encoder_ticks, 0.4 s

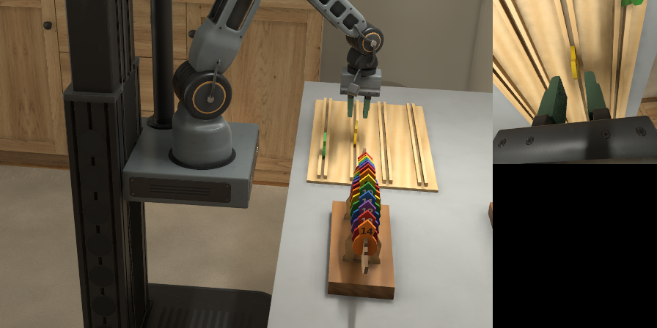R joints -25 18 115 0 47 116, 424 169 102, 0 1 -100, -100 3 0, 26. Torso joints 397. Base. Camera 299 -1675 888, -7 89 -46, 100 9 2
1766,2249,3359,2053,2582,3371,26,397,0,0,2048

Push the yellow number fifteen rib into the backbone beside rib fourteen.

1769,2277,3374,2053,2540,3368,15,397,0,0,2048
